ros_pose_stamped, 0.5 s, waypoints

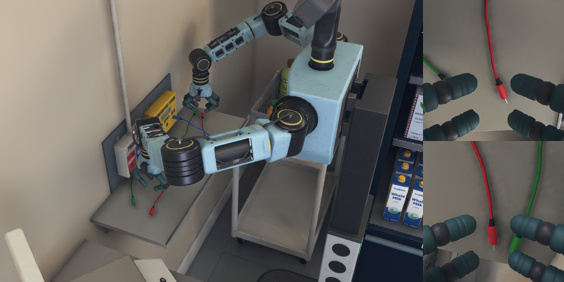R 517 -217 42, 0 0 -100, 96 30 0, 25, tips 19 -21 109, 19 21 109, -19 20 109, -19 -20 109. L 467 246 70, 0 1 -100, -100 8 0, 24, tips 19 20 109, 19 -20 109, -19 -20 109, -19 20 109. Camera -161 1224 1152, 32 -72 -62, -92 -40 -1
right_pose: {position: {x: 0.5168, y: -0.2173, z: 0.0422}, orientation: {x: -0.593, y: -0.805, z: 0.002, w: 0.000}}
right_gripper: {position: 0.0249}
right_thumb: {thumb_x: 0.0186, thumb_y: -0.0205, thumb_z: 0.1090}
right_index: {index_x: 0.0186, index_y: 0.0205, index_z: 0.1090}
right_middle: {middle_x: -0.0186, middle_y: 0.0204, middle_z: 0.1092}
right_ring: {ring_x: -0.0186, ring_y: -0.0205, ring_z: 0.1089}
left_pose: {position: {x: 0.4668, y: 0.2458, z: 0.0703}, orientation: {x: -0.679, y: 0.734, z: 0.003, w: 0.002}}
left_gripper: {position: 0.0244}
left_thumb: {thumb_x: 0.0186, thumb_y: 0.0205, thumb_z: 0.1091}
left_index: {index_x: 0.0186, index_y: -0.0202, index_z: 0.1092}
left_middle: {middle_x: -0.0186, middle_y: -0.0200, middle_z: 0.1088}
left_ring: {ring_x: -0.0186, ring_y: 0.0204, ring_z: 0.1090}

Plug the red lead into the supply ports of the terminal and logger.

right_pose: {position: {x: 0.5169, y: -0.2173, z: 0.0421}, orientation: {x: -0.592, y: -0.806, z: 0.002, w: 0.000}}
right_gripper: {position: 0.0250}
right_thumb: {thumb_x: 0.0186, thumb_y: -0.0201, thumb_z: 0.1092}
right_index: {index_x: 0.0186, index_y: 0.0215, index_z: 0.1095}
right_middle: {middle_x: -0.0186, middle_y: 0.0205, middle_z: 0.1091}
right_ring: {ring_x: -0.0186, ring_y: -0.0204, ring_z: 0.1089}
left_pose: {position: {x: 0.4651, y: 0.2629, z: 0.0430}, orientation: {x: -0.808, y: 0.589, z: 0.003, w: 0.001}}
left_gripper: {position: 0.0246}
left_thumb: {thumb_x: 0.0186, thumb_y: 0.0209, thumb_z: 0.1092}
left_index: {index_x: 0.0186, index_y: -0.0201, index_z: 0.1093}
left_middle: {middle_x: -0.0186, middle_y: -0.0198, middle_z: 0.1086}
left_ring: {ring_x: -0.0186, ring_y: 0.0204, ring_z: 0.1089}
